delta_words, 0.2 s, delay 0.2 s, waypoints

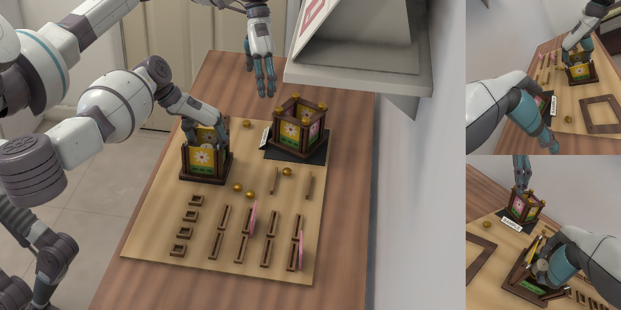R -71 1028 1329, 6 100 0, 98 -6 -20, 29, tips 21 34 153, 34 83 155, 9 82 154. L 71 947 1537, -1 100 -1, -28 1 96, 119, tips 21 14 152, 30 -130 154, 6 -130 154. Base. Camera 1114, 0 62 78, 100 0 0

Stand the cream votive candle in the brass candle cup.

R down 2 tipaway 0 close 15t502510498i499494499m500497499 L left 1 tipaway 0 B500500500
